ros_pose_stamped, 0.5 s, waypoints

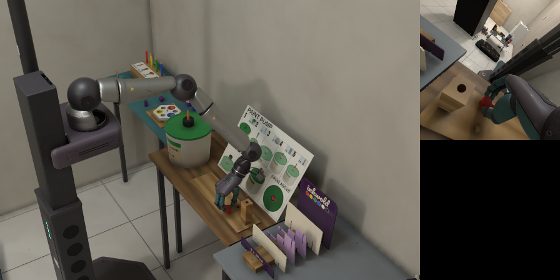R 454 -287 47, 1 0 -100, -100 5 -1, 22, tips 15 27 124, 24 65 126, 7 64 125, -10 40 62, -21 40 56. Base. Camera -455 -1517 1439, 46 68 -58, 83 -56 0
pose: {position: {x: 0.4543, y: -0.2869, z: 0.0465}, orientation: {x: -0.689, y: 0.724, z: -0.002, w: 0.003}}
gripper: {position: 0.0224}
thumb: {thumb_x: 0.0153, thumb_y: 0.0270, thumb_z: 0.1241}
index: {index_x: 0.0245, index_y: 0.0650, index_z: 0.1255}
middle: {middle_x: 0.0067, middle_y: 0.0639, middle_z: 0.1251}
ring: {ring_x: -0.0099, ring_y: 0.0401, ring_z: 0.0625}
little: {little_x: -0.0208, little_y: 0.0396, little_z: 0.0561}
base: {forward: 0.0000, left: 0.0000, turn_left: 0.000}

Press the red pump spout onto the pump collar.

pose: {position: {x: 0.4670, y: -0.2226, z: 0.1253}, orientation: {x: -0.842, y: 0.540, z: -0.002, w: 0.002}}
gripper: {position: 0.0078}
thumb: {thumb_x: 0.0173, thumb_y: 0.0469, thumb_z: 0.1177}
index: {index_x: 0.0224, index_y: 0.0530, index_z: 0.1225}
middle: {middle_x: 0.0059, middle_y: 0.0546, middle_z: 0.1211}
ring: {ring_x: -0.0098, ring_y: 0.0409, ring_z: 0.0572}
little: {little_x: -0.0212, little_y: 0.0405, little_z: 0.0521}
base: {forward: -0.0001, left: -0.0005, turn_left: 0.000}
